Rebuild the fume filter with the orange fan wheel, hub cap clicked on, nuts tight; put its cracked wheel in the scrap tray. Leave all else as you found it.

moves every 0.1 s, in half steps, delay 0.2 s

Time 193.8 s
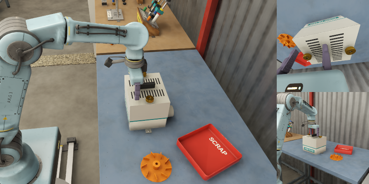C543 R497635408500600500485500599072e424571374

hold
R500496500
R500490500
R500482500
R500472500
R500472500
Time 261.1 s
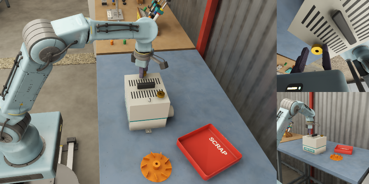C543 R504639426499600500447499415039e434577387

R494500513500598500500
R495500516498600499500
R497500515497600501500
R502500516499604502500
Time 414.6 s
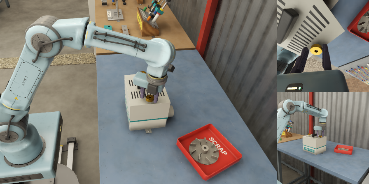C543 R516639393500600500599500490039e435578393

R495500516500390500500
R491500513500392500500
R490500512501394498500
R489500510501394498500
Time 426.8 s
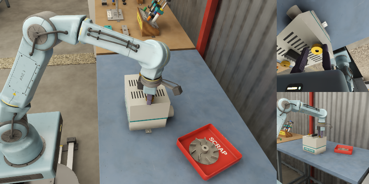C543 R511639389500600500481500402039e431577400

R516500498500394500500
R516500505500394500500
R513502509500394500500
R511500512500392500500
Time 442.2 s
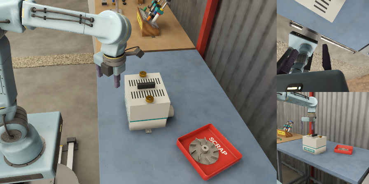C543 R482619388501600500575500434072e400564386

hold
hold
hold
hold
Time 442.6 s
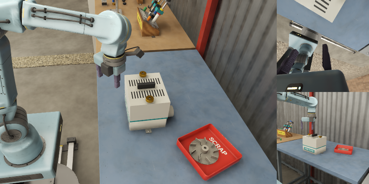C543 R482619388501600500575500434072e400564386

hold
hold
hold
hold
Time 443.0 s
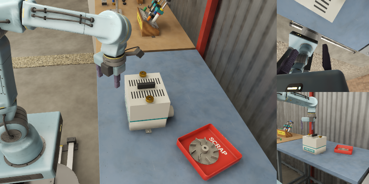C543 R482619388501600500575500434072e400564386

done
